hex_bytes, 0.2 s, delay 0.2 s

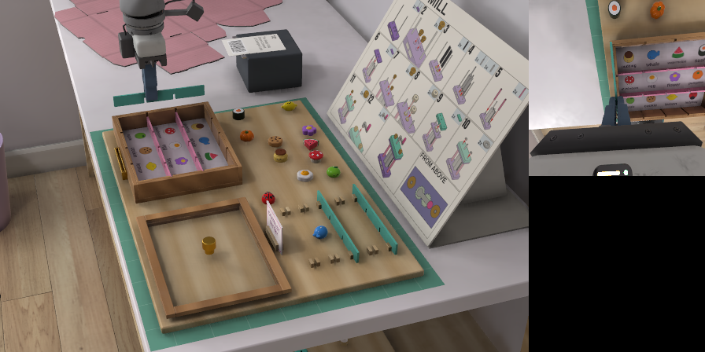R -207 709 1325, -1 100 -1, 30 -1 -96, 2. Base. Camera 795, -1 56 83, 100 1 0

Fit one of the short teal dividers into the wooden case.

8027FE81D800800800F8C800800800
